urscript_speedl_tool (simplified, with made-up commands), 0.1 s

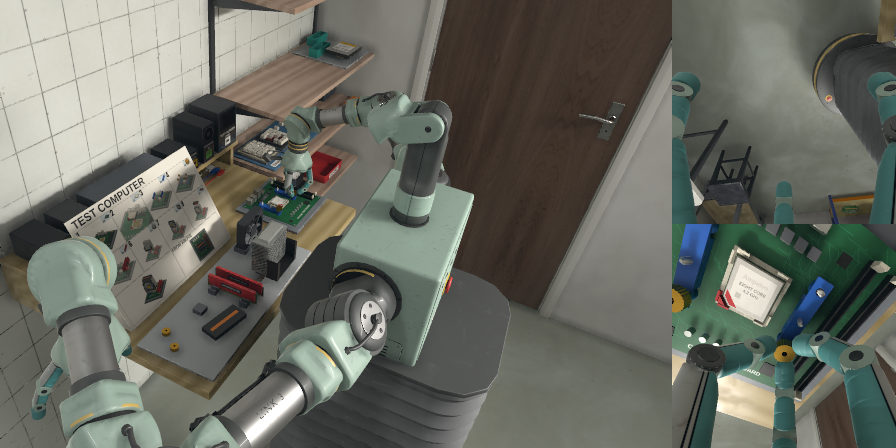R -18 959 1417, 0 100 0, 41 0 91, 17, tips 0 -16 146, 15 9 146, -13 8 145. L -255 704 473, 0 100 0, 9 0 100, 142, tips 0 82 147, 71 -41 147, -71 -41 147. Base. Camera 1011, 7 60 79, 99 -12 0

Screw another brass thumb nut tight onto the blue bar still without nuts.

right: speedl(in_tool([0.001, 0.000, 0.013, 0.00, 0.00, -2.13]), a=5)
right: rq_move(228)
right: set_thumb([0.000, 0.000, 0.000])
right: set_index([0.000, 0.000, 0.000])
right: set_middle([0.000, 0.000, 0.000])
left: speedl(in_tool([0.000, 0.000, 0.000, 0.00, 0.00, 0.00]), a=5)
left: rq_move(0)
left: set_thumb([0.000, 0.000, 0.000])
left: set_index([0.000, 0.000, 0.000])
left: set_middle([0.000, 0.000, 0.000])
set_base([0.000, 0.000, 0.00])
